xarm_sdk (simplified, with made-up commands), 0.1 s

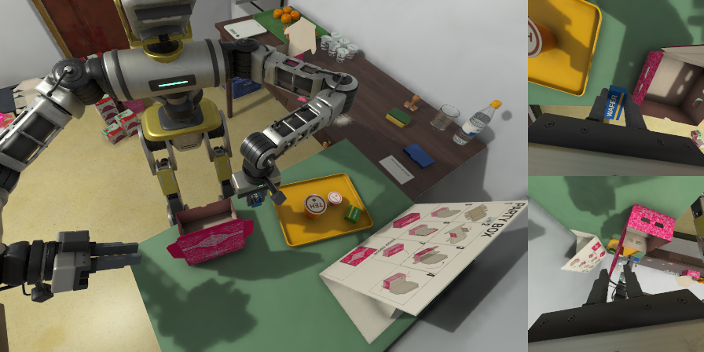R 507 -159 1045, 3 87 -50, -86 -24 -46, 27. L 415 133 947, 0 1 -100, 3 -100 -1, 28. Base. Camera 735 -5 1570, -51 25 -82, 34 94 7
right.set_servo_cartesian([506.5, -159.3, 1045.2, -137.6, 47.3, -40.6])
right.set_gripper_position(207)
left.set_servo_cartesian([414.8, 132.8, 947.3, -179.6, 0.2, 1.8])
left.set_gripper_position(218)
base.move(0.0, 0.0, 0.0)

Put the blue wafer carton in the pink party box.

right.set_servo_cartesian([506.4, -159.4, 1045.5, -137.5, 47.3, -40.6])
left.set_servo_cartesian([415.4, 81.7, 947.5, -180.2, 0.2, 0.3])
left.set_gripper_position(210)
base.move(-0.2, 0.0, 0.0)
